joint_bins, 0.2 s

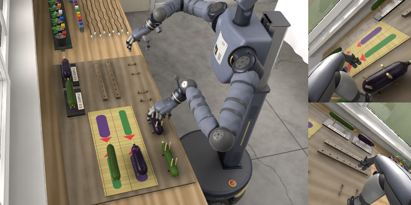R joints 55 63 -53 130 49 -85 59, 480 -241 971, 0 0 -100, 100 0 0, 80, tips 15 -1 124, 24 94 126, 7 94 125, -10 40 66, -21 40 59. L joints 49 55 -77 139 17 -92 87, 418 186 868, 8 2 -100, -98 -16 -8, 80, tips 15 0 125, 24 -95 125, 6 -94 125, -10 -40 66, -21 -39 59. Torso joints 680. Base. Camera 653 1295 2042, -13 -71 -69, -99 12 6

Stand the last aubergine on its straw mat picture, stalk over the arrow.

128 128 128 128 128 128 128 211 128 128 128 128 128 128 128 128 128 128 128 128 128 128 128 126 126 126 126 124 128 129 212 128 128 128 128 128 128 128 128 128 128 128 128 128 128 128 128 128 128 128
